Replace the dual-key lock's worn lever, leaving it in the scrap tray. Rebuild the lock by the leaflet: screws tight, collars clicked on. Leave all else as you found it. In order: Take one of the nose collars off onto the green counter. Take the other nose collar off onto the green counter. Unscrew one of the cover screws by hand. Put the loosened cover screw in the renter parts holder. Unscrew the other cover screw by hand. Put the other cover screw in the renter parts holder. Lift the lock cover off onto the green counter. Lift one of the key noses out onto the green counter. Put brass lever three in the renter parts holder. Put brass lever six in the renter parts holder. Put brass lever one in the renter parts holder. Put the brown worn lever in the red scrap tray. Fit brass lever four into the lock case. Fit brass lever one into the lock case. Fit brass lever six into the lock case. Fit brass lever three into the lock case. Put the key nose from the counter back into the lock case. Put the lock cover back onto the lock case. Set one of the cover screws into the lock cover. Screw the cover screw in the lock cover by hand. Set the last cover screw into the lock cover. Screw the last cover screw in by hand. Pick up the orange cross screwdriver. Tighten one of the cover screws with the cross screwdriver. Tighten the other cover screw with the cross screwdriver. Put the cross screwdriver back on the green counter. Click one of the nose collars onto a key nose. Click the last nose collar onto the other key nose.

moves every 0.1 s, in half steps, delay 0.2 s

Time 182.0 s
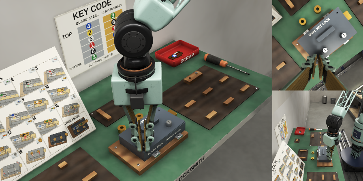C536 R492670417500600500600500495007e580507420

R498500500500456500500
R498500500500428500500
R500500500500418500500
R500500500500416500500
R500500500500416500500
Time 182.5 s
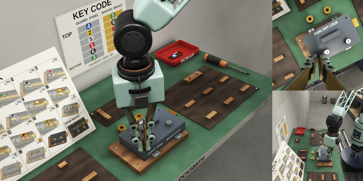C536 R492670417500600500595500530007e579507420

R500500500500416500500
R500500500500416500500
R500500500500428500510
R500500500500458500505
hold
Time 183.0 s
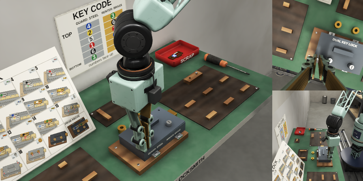C536 R492670417500600500548500588007e580507419

hold
hold
hold
R500492500
R500482502500498500500
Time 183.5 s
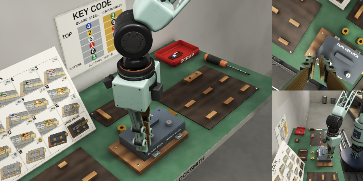C536 R492670417500600500537500593012e580507419

R501464506500490500500
R502452514500480500520
R505458526500462500500
R508476537500446500500
R509494543500438500500
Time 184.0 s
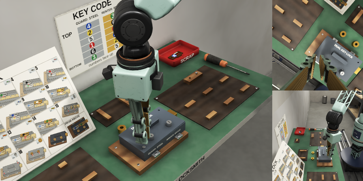C536 R492661420500600500523500597025e584502421

R511496543500436500500
R511498543500434498500
R509500545502434498500
R509502543502434500500
R511504541502438500500
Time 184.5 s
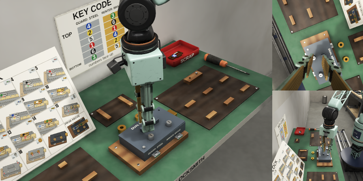C536 R495660431500600500464500593032e586500428

R508510533500450500500
R505516524500464500500
R502514514502482500500
R500508504
hold
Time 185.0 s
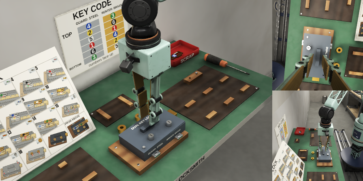C536 R497663439500600500431500572032e586501432

hold
R500500500500500500500
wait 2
R500510500
R500520500
R500528500
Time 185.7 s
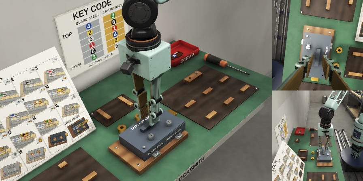C536 R496663439500600500430500572032e585501432

R502526500
R502520500
R500512500
hold
hold
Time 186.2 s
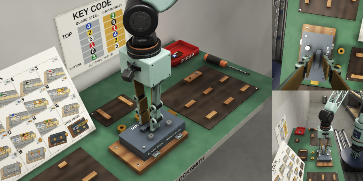C536 R497669439500600500430500572032e582504432

R500500500500498500468
hold
R500500500500500500500
hold
hold
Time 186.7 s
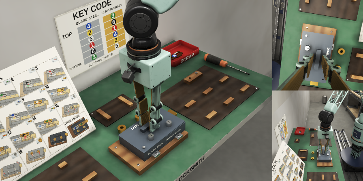C536 R496670439500600500430500571024e582504432

hold
hold
R502498502500502500500
R502498502500504500500
hold
hold
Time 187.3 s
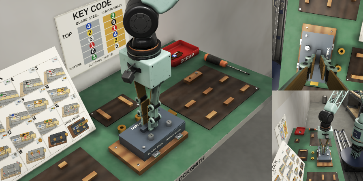C536 R497670439500600500431500572015e583504432

hold
R500500500500500500517
hold
hold
hold
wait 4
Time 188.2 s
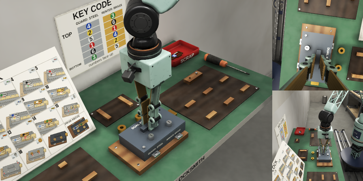C536 R497670439500600500431500573016e583504432

R500490500
R500474500
R505464509500504500500
R515470526500512500500
R530480551500522500485
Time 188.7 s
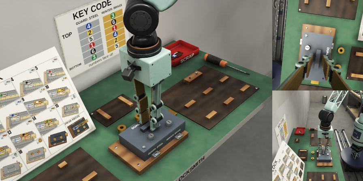C536 R497667439500600500431500573032e584503432

R543488576500532500500
R551496593500538500500
R553500596500540498500
R555498594500540498500
R555500594502540498500
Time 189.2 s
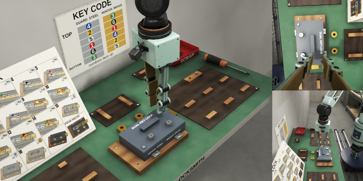C536 R507662456499600499452500588032e593496444

R555500594504540498500
R553500595504540498500
R553500595502540498500
R555500596502540498500
R555500596502538498500
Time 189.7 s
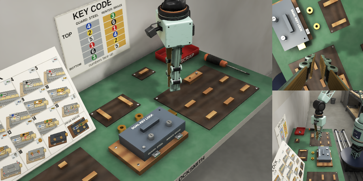C536 R521662481499600499488501599017e600492458

R553500595504538498500
R553502595504540498500
R555502594502540498500
R551514589502536498500
R543534576504532498500
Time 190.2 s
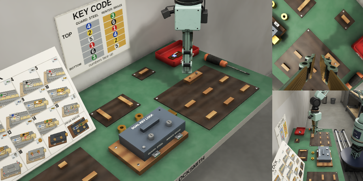C536 R536662506499600499524501597017e608491472

R531552555504524498500
R518560532504514498500
R506550513
R500528502
R500510500
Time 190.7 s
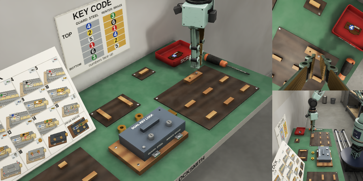C536 R544672521500600499545501589017e608496482

hold
hold
R500512498500500500500
R500522498
R500524500
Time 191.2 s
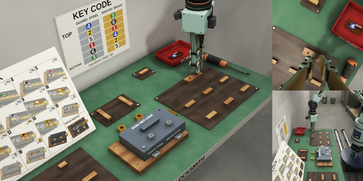C536 R544676522500600500545500589017e605498483

R500512500
R500504500
hold
R500500500500500500483
hold
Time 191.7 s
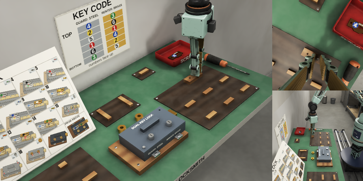C536 R544680522500600500545500589017e603500484

hold
hold
hold
hold
R500498500
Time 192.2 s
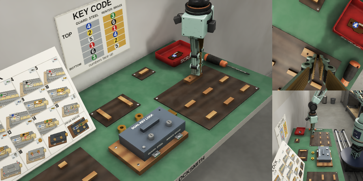C536 R544680522500600500545500589007e603500484

R500484500
R500466498
R497444494500502500500
R492430487500504500500
R480426468500508500500
R466436446500514498500
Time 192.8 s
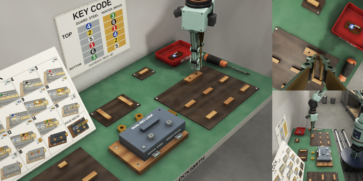C536 R544671521500600500546500589007e607496482

R451462423500520498500
R441482408498524498500
R440498400498526500500
R438502398498526502500
R438502400496526502500
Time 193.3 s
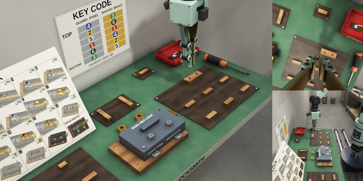C536 R531659500501600501562498579007e606490466

R438500400496528502500
R440500400496528502500
R438502400498526502500
R440508400496526502500
R443512404496524502500
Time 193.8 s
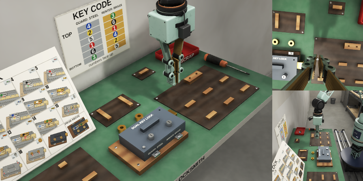C536 R515659475501600502579498561007e597493451

R455522427496520502500
R468530451498512502500
R485528478496506502500
R495512493
R500504502
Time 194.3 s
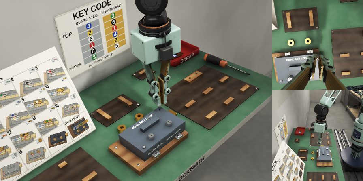C536 R505665458501600501587498549007e589499443

hold
hold
hold
R500508500
R500514500
R500516500
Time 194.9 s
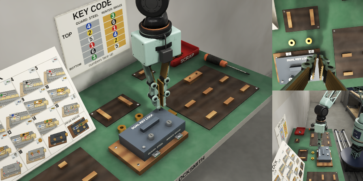C536 R505665458500600500587500548007e589499443

R500514500
R500514502
R500514500
R502508500
hold
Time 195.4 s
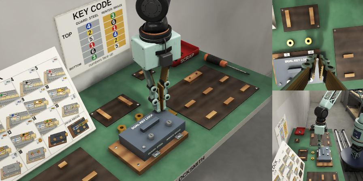C536 R505669458500600500587500549007e587501444

hold
R500502500500534500500
R500502500500568500500
R500502500500570500510
R500502500500538500505
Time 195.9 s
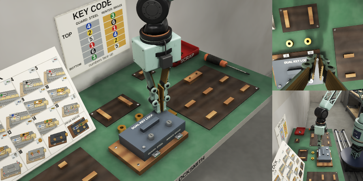C536 R505670458500600500591500541007e587501444

R500502500500512500500
hold
R500500496
R502500484
R505500477
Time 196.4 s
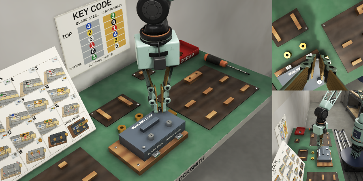C536 R505670458500600500600500510013e587501444

R512500484
R511500507
R508500533
R499500546
R486500534
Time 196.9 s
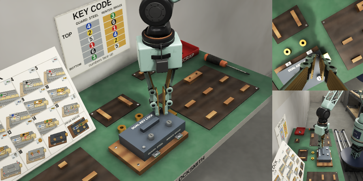C536 R506670455499600500599501510014e587500442

R480500502
R486500469
R501500456
R514500468
R522500495
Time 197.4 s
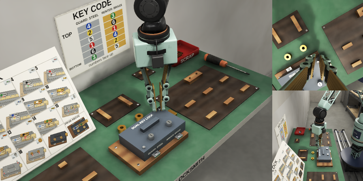C536 R504670459501600499599499510014e586502444

R514500533
R499500546
R486502532
R480504500
R486502469
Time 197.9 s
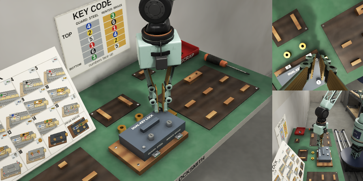C536 R506670459499600500599501510014e587500444

R501502456
R514504468
R520504498
R514500533
R499500546
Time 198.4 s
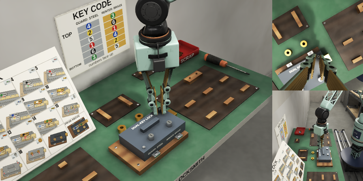C536 R506670455500600500599500510013e587500442

R486500532
R480502500
R486502467
R501502456
R514502468
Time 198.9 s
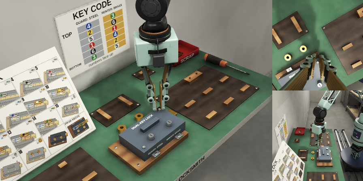C536 R504670460501600499599499510014e586502444

R520502500
R514500535
R499502546
R485502530
R480502500
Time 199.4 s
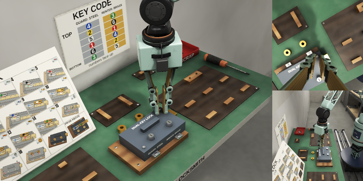C536 R506670458499600500599501510014e587501444

R486502467
R501500456
R514502466
R520502500
R516500532
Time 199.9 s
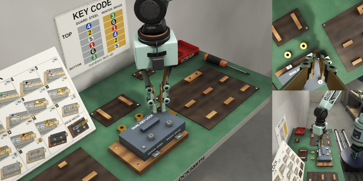C536 R505670455501600500599499510013e586501442

R499502544
R486502532
R480502500
R486500467
R501502454
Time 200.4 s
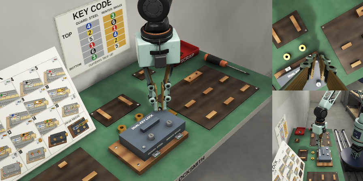C536 R504670461500600499600500510013e586502445

R514502468
R520502498
R516502530
R503502546
R496502533
